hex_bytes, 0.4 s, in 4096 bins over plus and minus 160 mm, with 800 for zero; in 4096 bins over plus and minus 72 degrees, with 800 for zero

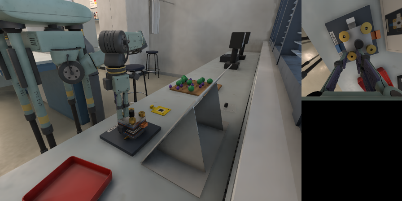R -116 272 495, 0 100 0, 57 0 -82, 24. Base. Camera 386, 0 42 91, 100 1 0

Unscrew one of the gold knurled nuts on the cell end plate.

8008008007FF800A0CB6B800800800
